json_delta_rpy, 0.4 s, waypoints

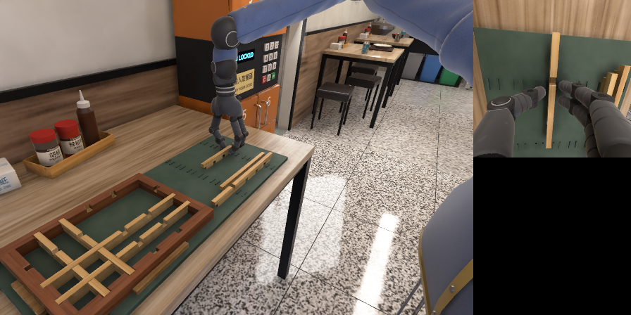R 709 -400 43, -9 2 -100, -98 15 9, 23, tips 0 -24 177, 15 22 178, -15 22 178. Base. Camera 344 367 489, 34 -79 -50, -91 -42 4

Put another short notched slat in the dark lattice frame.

{"arm": {"position": {"x": -0.2, "y": -0.2, "z": 0.3}, "rotation": {"roll": 0.0, "pitch": -0.1, "yaw": 0.0}, "grip": 0.08, "thumb": {"thumb_x": 0.0, "thumb_y": 5.0, "thumb_z": 0.0}, "index": {"index_x": 0.0, "index_y": -6.0, "index_z": 0.0}, "middle": {"middle_x": 0.0, "middle_y": -5.0, "middle_z": 0.0}}}
